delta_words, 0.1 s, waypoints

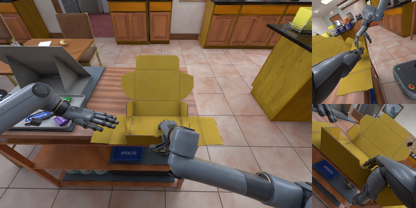R 37 534 324, -6 100 8, -15 -8 99, 96, tips 17 -8 122, 29 106 123, 6 108 125, -18 107 121. L -260 496 323, 16 96 -22, -97 11 -23, 28, tips 58 -103 74, 33 -143 97, 6 -153 101, -22 -145 97. Base. Head 0 45. Camera 1398, 0 71 71, 100 0 0

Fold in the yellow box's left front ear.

R right 1 down 10 near 1 tipnear 3 close 13t501500500i500500500m500489502r500500500 L right 6 up 3 away 21 tipaway 5 cw 3 tipright 4i500501500m500501500r500501501 B500500500
